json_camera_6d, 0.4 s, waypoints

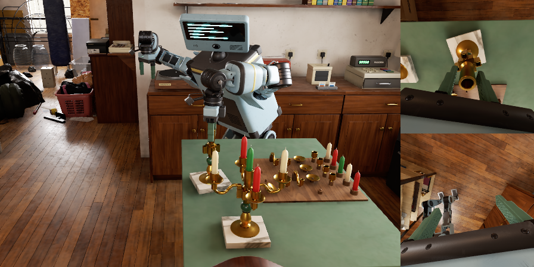R -302 -337 2053, -1 93 38, -63 -30 72, 110. L 42 8 1309, -1 93 38, 19 -37 91, 39. Base. Camera 702, 1 -93 -38
{"right": {"position": [-0.302, -0.337, 2.053], "rotation": [-0.779, 0.228, -0.584, -0.626, -0.302, 0.719], "gripper": 0.110}, "left": {"position": [0.042, 0.008, 1.309], "rotation": [-0.982, -0.084, 0.170, 0.189, -0.368, 0.910], "gripper": 0.039}, "base": [0.000, 0.000, 0.000]}

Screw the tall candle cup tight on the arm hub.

{"right": {"position": [-0.302, -0.336, 2.053], "rotation": [-0.779, 0.228, -0.584, -0.626, -0.302, 0.719], "gripper": 0.110}, "left": {"position": [0.042, 0.008, 1.309], "rotation": [-0.999, -0.001, -0.034, -0.031, -0.378, 0.925], "gripper": 0.000}, "base": [0.000, 0.000, 0.000]}
